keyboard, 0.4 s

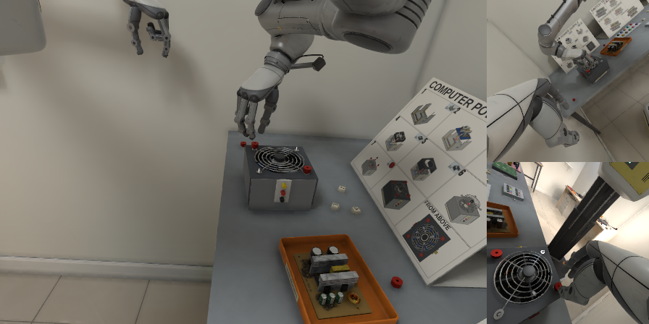R 50 298 665, -4 100 -3, -71 -5 -70, 25, tips 15 30 134, 26 71 136, 7 71 135, -11 43 71. L -226 166 832, 0 100 0, -100 0 9, 31, tips 13 -18 134, 16 -84 136, 7 -47 80, -11 -43 71. Base. Camera 438, 3 50 86, 100 -7 0

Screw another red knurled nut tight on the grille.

R> r2 w1 q14 L> x1
